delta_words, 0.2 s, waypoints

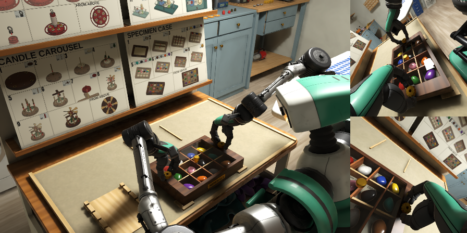R 171 637 911, 0 100 0, -60 0 80, 28, tips 15 25 124, 24 68 125, 6 68 125, -10 43 56, -22 41 51. L -18 639 748, 1 100 -1, -59 0 -81, 28, tips 15 -25 124, 24 -68 125, 6 -69 125, -10 -43 56, -22 -42 51. Base. Camera 709, 0 50 87, 100 -1 0

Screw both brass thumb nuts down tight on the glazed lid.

R right 1 up 1 ccw 28 open 1t500500500i500501500m500501500r500498506l500499504 L right 1 up 1 near 1 ccw 29 open 1t500500500i500500500m500500500r500500503l500500503 B500500500
